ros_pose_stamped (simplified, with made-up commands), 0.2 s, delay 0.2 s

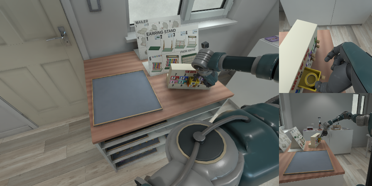R 169 -690 951, 35 -29 -89, -84 -52 -16, 34, tips 15 13 124, 15 81 125, 7 44 75, -10 40 66, -21 39 60. Base. Head -50 48. Camera 100 -67 1420, 43 -51 -74, -77 -64 0
pose: {position: {x: 0.1689, y: -0.6901, z: 0.9512}, orientation: {x: 0.840, y: -0.489, z: 0.233, w: 0.040}}
gripper: {position: 0.0344}
thumb: {thumb_x: 0.0152, thumb_y: 0.0130, thumb_z: 0.1239}
index: {index_x: 0.0153, index_y: 0.0812, index_z: 0.1251}
middle: {middle_x: 0.0066, middle_y: 0.0437, middle_z: 0.0745}
ring: {ring_x: -0.0099, ring_y: 0.0402, ring_z: 0.0657}
little: {little_x: -0.0214, little_y: 0.0387, little_z: 0.0597}
base: {forward: 0.0000, left: 0.0000, turn_left: 0.000}
head: {pan: -0.872, tilt: 0.833}

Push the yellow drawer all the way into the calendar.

pose: {position: {x: 0.1700, y: -0.6934, z: 0.9523}, orientation: {x: 0.837, y: -0.503, z: 0.215, w: 0.016}}
gripper: {position: 0.0354}
thumb: {thumb_x: 0.0153, thumb_y: 0.0121, thumb_z: 0.1239}
index: {index_x: 0.0153, index_y: 0.0818, index_z: 0.1251}
middle: {middle_x: 0.0066, middle_y: 0.0434, middle_z: 0.0742}
ring: {ring_x: -0.0099, ring_y: 0.0401, ring_z: 0.0656}
little: {little_x: -0.0210, little_y: 0.0390, little_z: 0.0592}
base: {forward: 0.0001, left: -0.0001, turn_left: 0.000}
